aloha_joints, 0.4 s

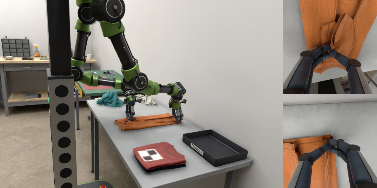R joints -13 21 61 32 -67 89, 617 -71 825, 21 -14 -97, -1 -99 14, 0, tips 0 -7 143, 12 7 145, -12 7 145. L joints -16 -19 103 54 -75 95, 312 30 833, -3 -24 -97, 0 -97 24, 0, tips 0 7 143, 12 -6 146, -12 -6 145. Torso joints 733. Base. Camera -185 -1202 1372, 40 88 -27, 91 -40 5
[-0.281, -0.336, 1.796, 0.950, -1.303, 1.666, 0.00, 0.000, 0.007, 0.143, 0.012, -0.006, 0.146, -0.012, -0.006, 0.145, -0.221, 0.358, 1.071, 0.554, -1.168, 1.554, 0.00, 0.000, -0.007, 0.143, 0.012, 0.007, 0.145, -0.012, 0.007, 0.145, 0.733, 0.000, 0.000, 0.000]

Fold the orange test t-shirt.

[-0.292, -0.335, 1.807, 0.913, -1.307, 1.696, 0.10, 0.000, 0.018, 0.146, 0.012, -0.017, 0.147, -0.012, -0.018, 0.146, -0.220, 0.367, 1.058, 0.572, -1.173, 1.552, 0.11, 0.000, -0.019, 0.145, 0.012, 0.018, 0.146, -0.012, 0.018, 0.146, 0.733, 0.000, 0.000, 0.000]
